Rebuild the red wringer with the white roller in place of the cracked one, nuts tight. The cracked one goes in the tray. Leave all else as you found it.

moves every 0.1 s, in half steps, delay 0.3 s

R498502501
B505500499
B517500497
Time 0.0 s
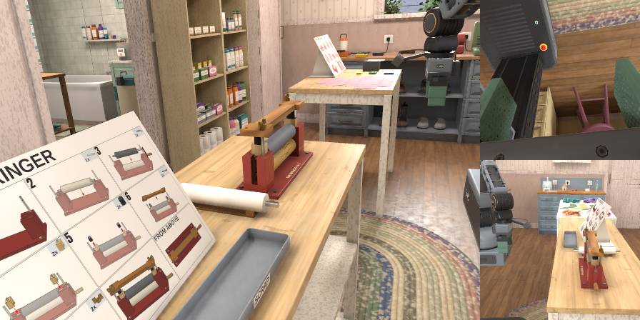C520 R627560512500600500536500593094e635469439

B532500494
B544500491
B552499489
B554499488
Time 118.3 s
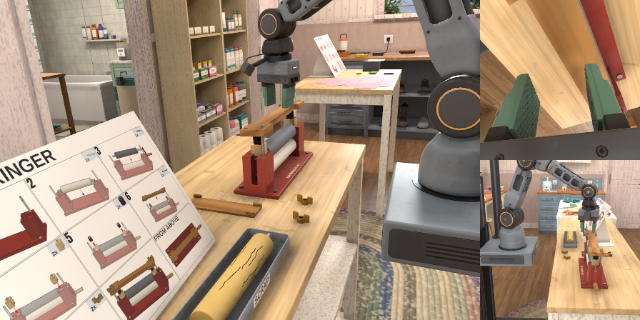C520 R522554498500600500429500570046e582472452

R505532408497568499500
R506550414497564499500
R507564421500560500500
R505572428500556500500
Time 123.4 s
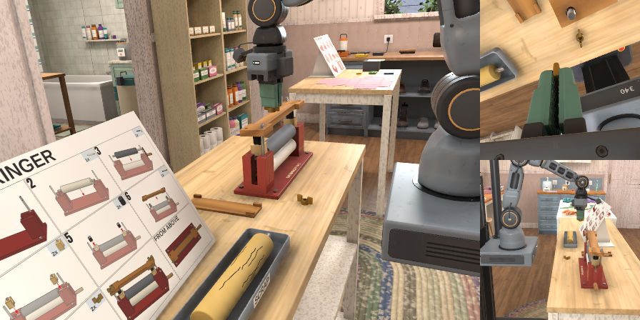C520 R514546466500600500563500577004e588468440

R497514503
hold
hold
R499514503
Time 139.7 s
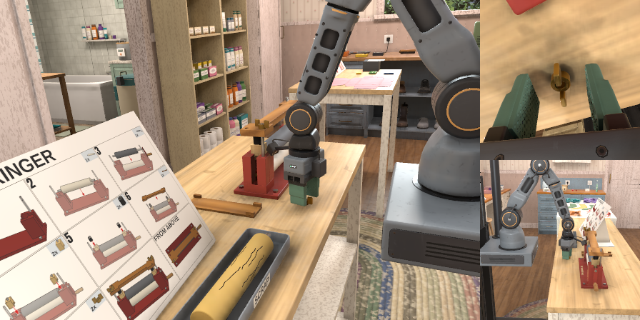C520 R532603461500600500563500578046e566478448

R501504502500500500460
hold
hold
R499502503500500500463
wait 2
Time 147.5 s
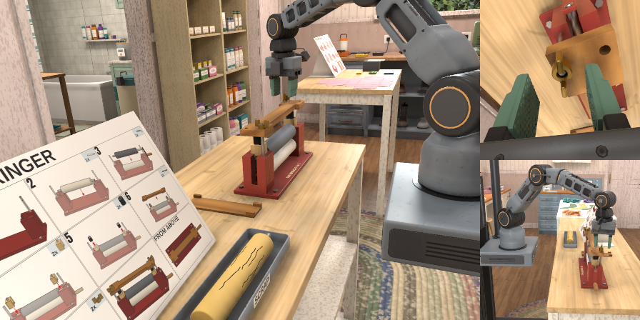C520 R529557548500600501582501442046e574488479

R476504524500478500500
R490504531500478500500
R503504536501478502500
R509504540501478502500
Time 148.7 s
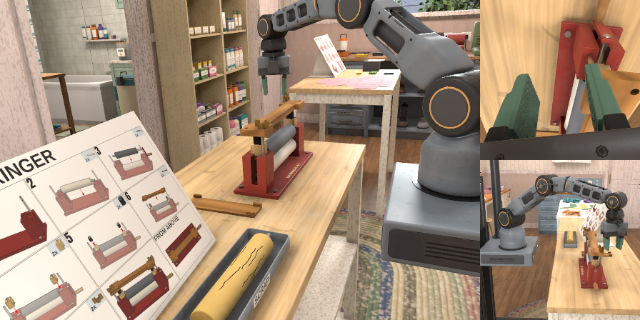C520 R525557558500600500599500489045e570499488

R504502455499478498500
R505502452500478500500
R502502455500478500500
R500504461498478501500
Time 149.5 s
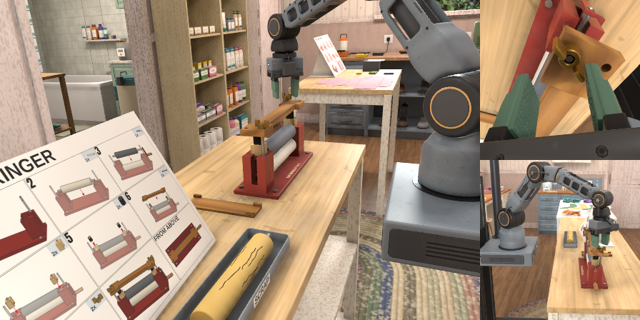C520 R531557543500600501597500523046e576485476

R474504520498478501500
R480504533500478500500
R482504539500478500500
R479504537500478500500
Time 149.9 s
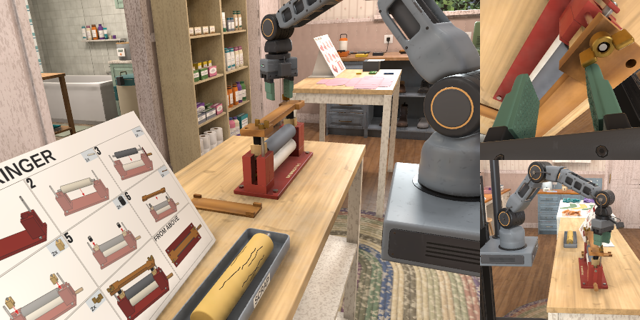C520 R525557540500600500593500538046e573486475

R487506534500478500500
R500504530501478502500
R514504527501478502500
R525504522500478500500
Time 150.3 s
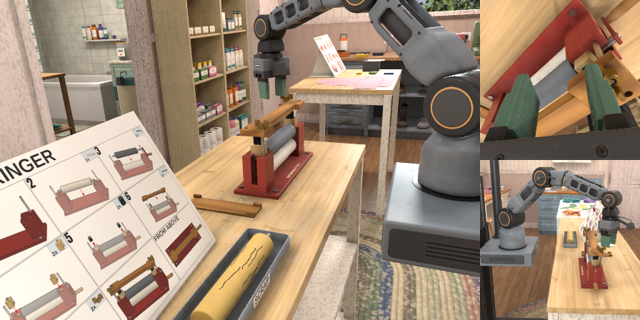C520 R521557547500600500585500553046e570492481

R533504510500478500500
R537504495500478500500
R539502479502478499500
R540502472499478498500
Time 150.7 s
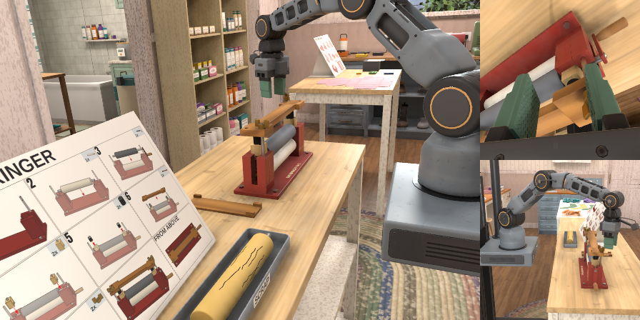C520 R523557551500600500575500567045e570494484

R542502471499478498500
R536504473499478498500
R522504471499478498500
R506504469500478500500
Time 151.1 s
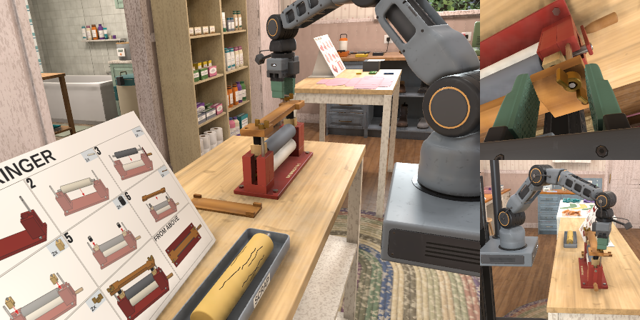C520 R531558548499600500562500578046e575488479

R493504470500478500500
R484502474497480499500
R473502488497478499500
R467504504500478500500
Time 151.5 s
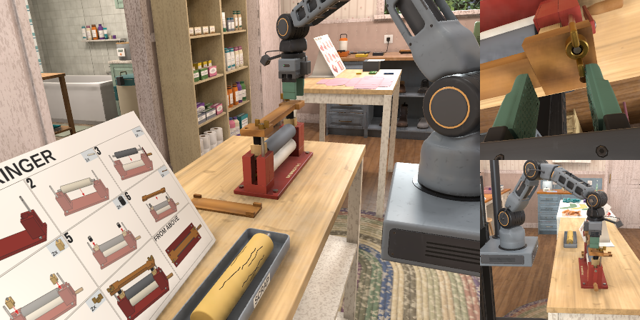C520 R537558541500600501548499588047e579482473

R464504512500478500500
R460504513500478500500
R463504514500478500500
R470506517498478501500
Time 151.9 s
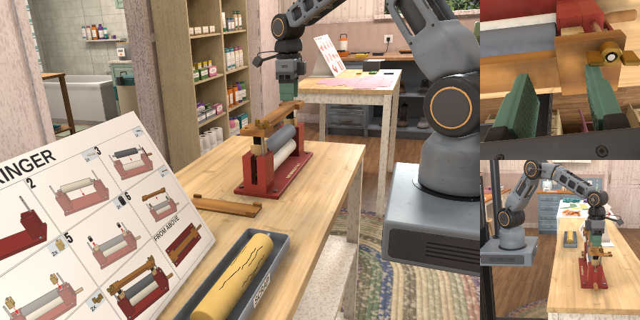C520 R532558538500600500533500594046e577482472

R484504524498478501500
R497504534500478500500
R511504535500478500500
R522504530500478500500
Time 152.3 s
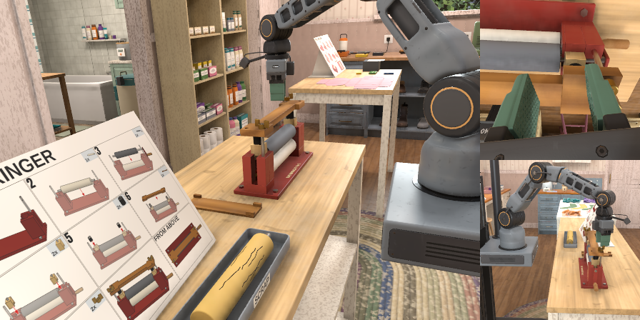C520 R525558540500600500517500599046e573486476

R536504513501478502500
R545504498501480502500
R534504507500486500500
R514504527
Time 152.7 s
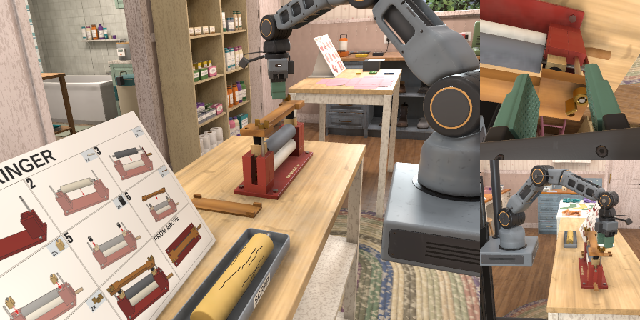C520 R526558546500600500500500600046e573489479

R499506527
R497504512
hold
hold
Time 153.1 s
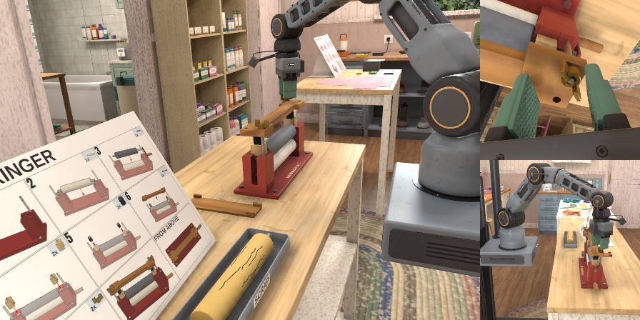C520 R533558548499600500489500599046e576488480

hold
hold
R499504503500500500460
R499504503500500500460
R499504503499500498460
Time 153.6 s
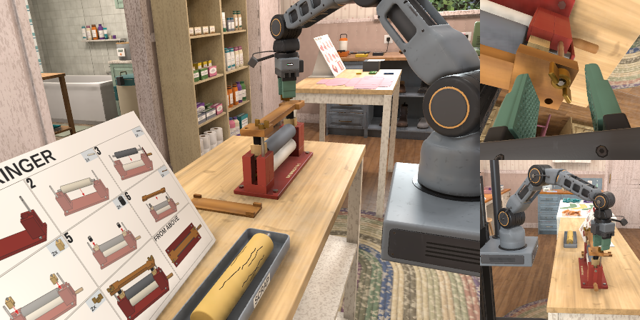C520 R533558550499600500489500599046e576488480

hold
R499504503500500500500
R499502503500500500462
hold
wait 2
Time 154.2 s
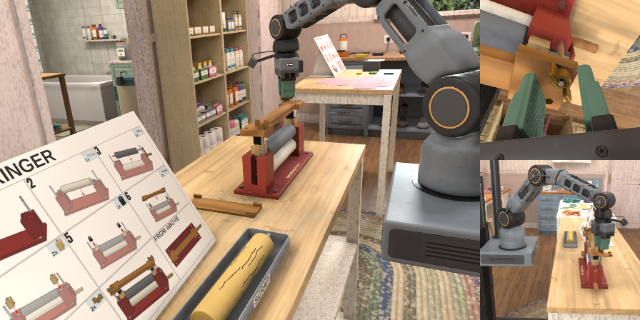C520 R533558550500600500489500599029e575489480

hold
R498504501500510500500
R498504501500538500500
R498504501500560500500
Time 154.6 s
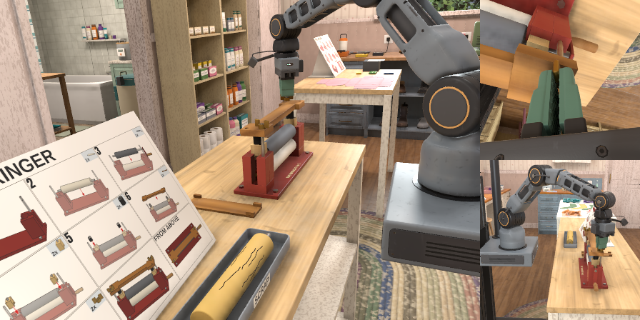C520 R533558550500600500489500599005e575489481

R498504501500568500500
R498504501500570500500
R498504501500570500500
R498504501500564500500
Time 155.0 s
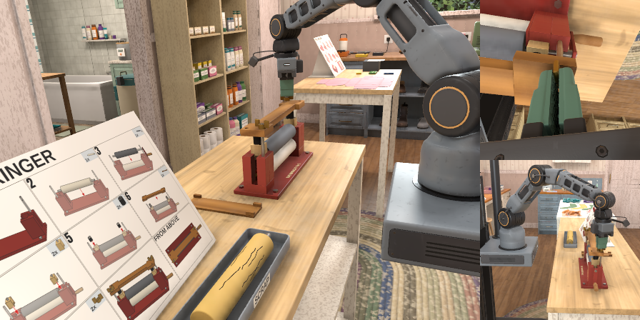C520 R533558550500600500514500599004e575489480

R498504501500546500500
R498504501498528501500
R499504503498518501500
R499504503500514500500
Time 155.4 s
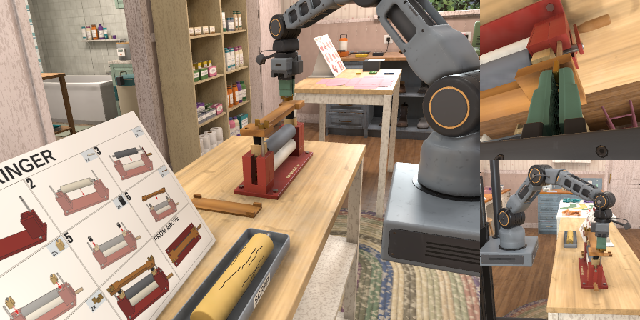C520 R533558550500600501560499580004e575489480

R499504503500498500500
hold
hold
hold
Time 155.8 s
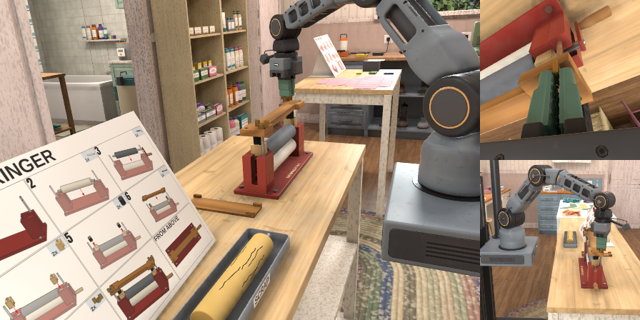C520 R533558550500600500569500572005e575489481

hold
R499504503500502500540
R499504503500502500540
R499504503500502500540
R499504503500502500540
R499502503500500500540
R499502503500500500537
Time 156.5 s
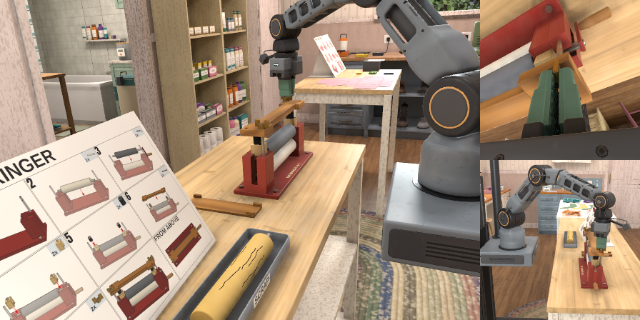C520 R533558550500600500567500574005e575489481

hold
hold
hold
hold
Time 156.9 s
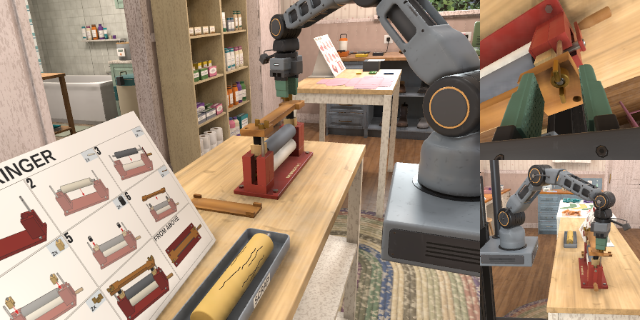C520 R533558550500600500568500574041e575489480

R499494503
R499472503
R506458489
R524462461
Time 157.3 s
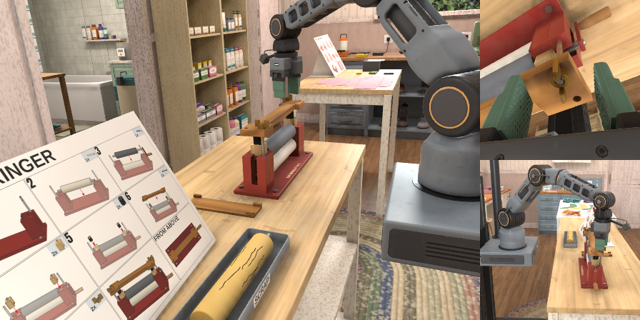C520 R533558550500600500568500574060e575489480

R540470437
R548476424
R549480422
R548482420
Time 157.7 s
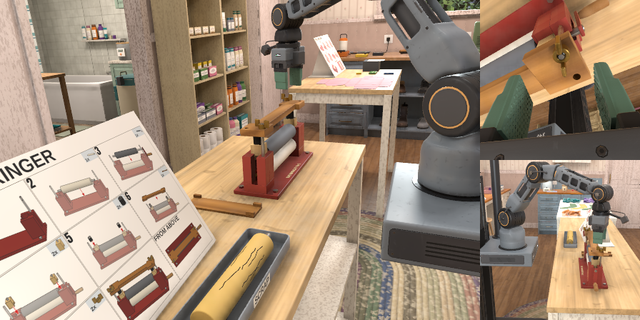C520 R535550546500600500568500574060e578484476

R543484429
R533490446
R519498470
R508502488
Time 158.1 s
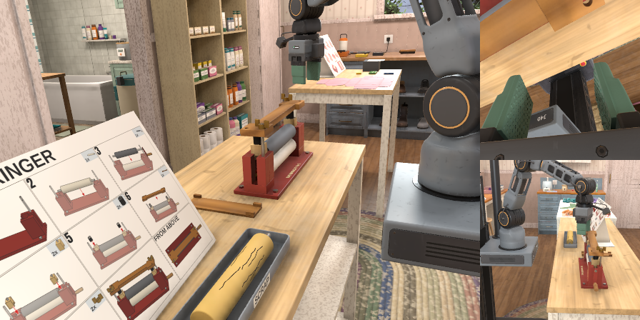C520 R546545528500600501568500574060e588473460

hold
hold
hold
hold
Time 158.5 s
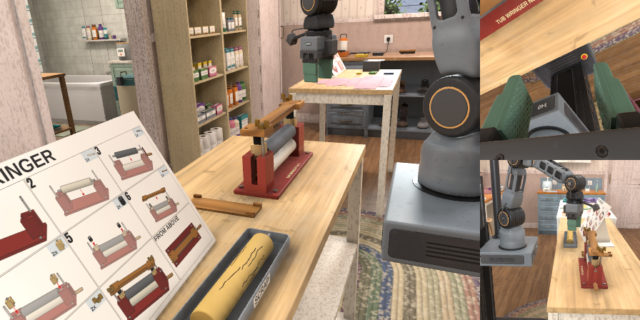C520 R551543520500600501568500574060e593469452

hold
hold
hold
hold
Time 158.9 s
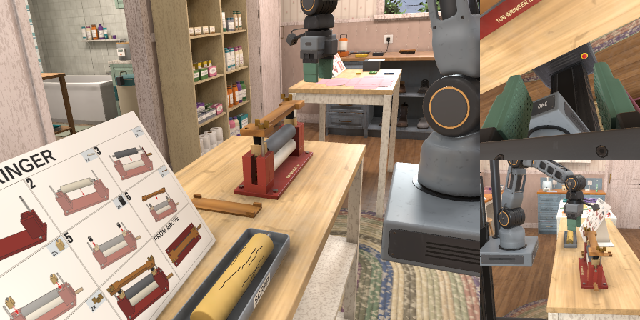C520 R551543520500600500568500574060e593469452

hold
hold
hold
hold
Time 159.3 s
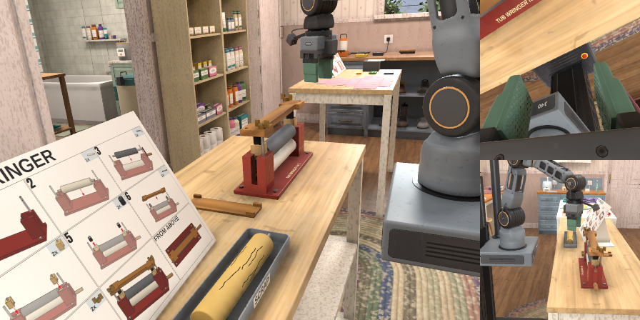C520 R551543520500600500568500574060e593469452

done
